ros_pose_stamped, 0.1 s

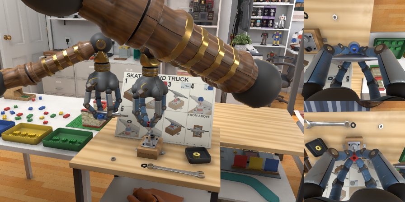R 587 -210 142, -1 0 -100, 69 72 0, 18, tips 0 -19 179, 18 0 179, 0 19 179, -19 0 179. L 612 -12 138, 0 0 -100, -73 68 0, 40, tips 0 30 179, 31 -1 178, -1 -30 180, -29 0 179. Base. Camera -274 -456 543, 91 25 -34, 27 -96 2
right_pose: {position: {x: 0.5868, y: -0.2103, z: 0.1420}, orientation: {x: -0.372, y: -0.928, z: 0.001, w: 0.003}}
right_gripper: {position: 0.0180}
right_thumb: {thumb_x: 0.0000, thumb_y: -0.0190, thumb_z: 0.1786}
right_index: {index_x: 0.0183, index_y: -0.0004, index_z: 0.1792}
right_middle: {middle_x: 0.0004, middle_y: 0.0186, middle_z: 0.1793}
right_ring: {ring_x: -0.0194, ring_y: 0.0002, ring_z: 0.1788}
left_pose: {position: {x: 0.6118, y: -0.0117, z: 0.1384}, orientation: {x: -0.397, y: 0.918, z: 0.002, w: 0.000}}
left_gripper: {position: 0.0403}
left_thumb: {thumb_x: 0.0000, thumb_y: 0.0302, thumb_z: 0.1789}
left_index: {index_x: 0.0312, index_y: -0.0010, index_z: 0.1784}
left_middle: {middle_x: -0.0006, middle_y: -0.0297, middle_z: 0.1796}
left_ring: {ring_x: -0.0292, ring_y: 0.0002, ring_z: 0.1791}
base: {forward: 0.0000, left: 0.0000, turn_left: 0.000}

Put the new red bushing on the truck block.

right_pose: {position: {x: 0.5864, y: -0.2106, z: 0.1282}, orientation: {x: -0.368, y: -0.930, z: 0.002, w: -0.002}}
right_gripper: {position: 0.0031}
right_thumb: {thumb_x: 0.0000, thumb_y: -0.0107, thumb_z: 0.1744}
right_index: {index_x: 0.0058, index_y: -0.0001, index_z: 0.1729}
right_middle: {middle_x: 0.0002, middle_y: 0.0055, middle_z: 0.1727}
right_ring: {ring_x: -0.0073, ring_y: 0.0001, ring_z: 0.1725}
left_pose: {position: {x: 0.6115, y: -0.0118, z: 0.1389}, orientation: {x: -0.398, y: 0.918, z: 0.002, w: 0.000}}
left_gripper: {position: 0.0256}
left_thumb: {thumb_x: 0.0000, thumb_y: 0.0199, thumb_z: 0.1740}
left_index: {index_x: 0.0172, index_y: -0.0024, index_z: 0.1723}
left_middle: {middle_x: 0.0000, middle_y: -0.0146, middle_z: 0.1732}
left_ring: {ring_x: -0.0132, ring_y: 0.0032, ring_z: 0.1712}
base: {forward: 0.0001, left: -0.0001, turn_left: 0.000}
